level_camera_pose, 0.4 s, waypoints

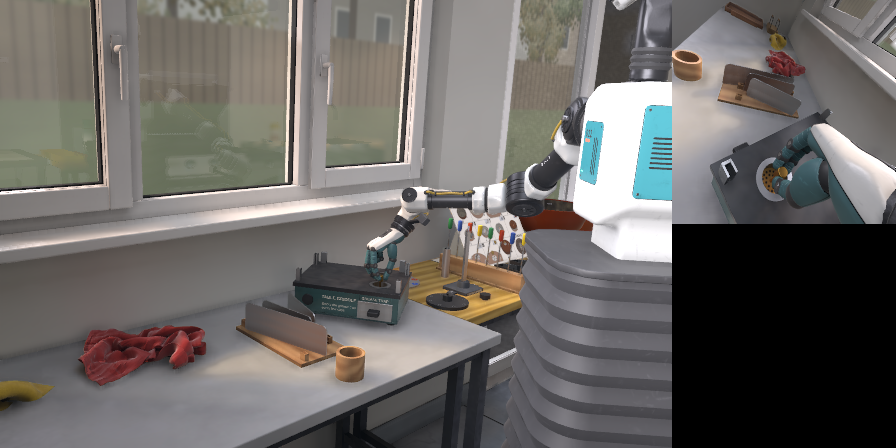R 150 510 1613, 0 99 -15, -97 -3 -26, 8, tips 14 34 124, 24 56 125, 6 58 125, -10 43 56, -22 42 51. Base. Camera 1394, 1 22 98, 100 -4 0
R537627653500599485403497474008t500500500i500500500m500500500r500500500l500500500 B500500500

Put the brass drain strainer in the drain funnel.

R537628653500599485403496474010t500498500i500502500m500502500
